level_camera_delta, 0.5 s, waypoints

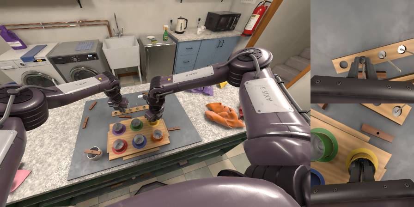R -11 554 366, -9 99 8, 70 1 71, 8. L -226 565 453, 2 99 12, 100 -1 -8, 14. Base. Camera 598, 0 74 68, 100 0 0

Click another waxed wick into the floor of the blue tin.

R500494500500500500499 L500500500500500500486 B500500500
